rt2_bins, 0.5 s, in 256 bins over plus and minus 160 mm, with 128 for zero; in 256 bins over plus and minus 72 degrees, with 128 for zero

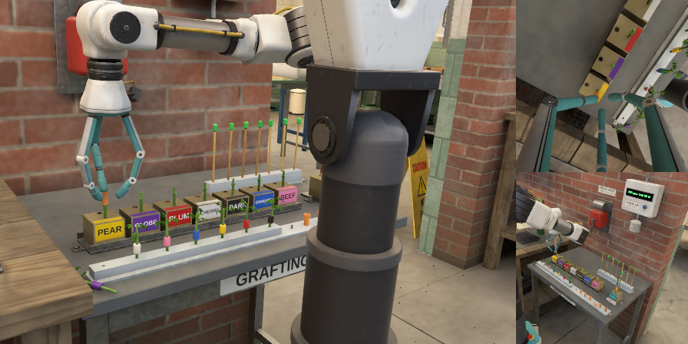R 428 209 114, 2 1 -100, -99 -12 -2, 25, tips 0 -16 196, 18 10 200, -17 10 199. Camera -446 414 401, 83 -49 -27, -50 -86 5

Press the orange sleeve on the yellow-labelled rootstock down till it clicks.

0 128 127 125 128 128 128 210 128 125 130 128 128 128 128 128 128
